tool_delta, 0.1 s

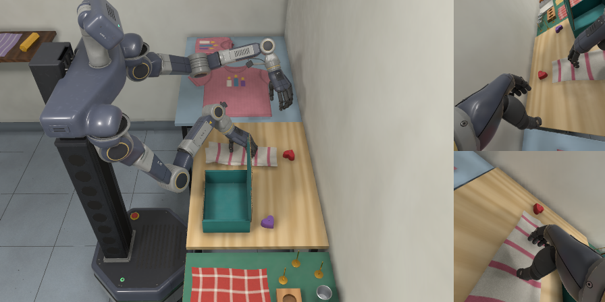R 50 1152 1167, -1 100 0, 99 1 -13, 71, tips 15 4 125, 21 90 125, 4 90 125, -12 90 122, -28 91 109. L 204 1027 1332, 4 100 -6, -44 7 89, 67, tips 15 -6 125, 21 -88 126, 4 -87 126, -12 -88 121, -28 -90 109. Base. Camera 1178, -1 70 71, 100 1 0

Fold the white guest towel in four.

R500500506500500500499t500500500i500501500m500500500r500500500l500501500 L500500500t500501500i500499500m500500500r500500500l500500500 B500500500
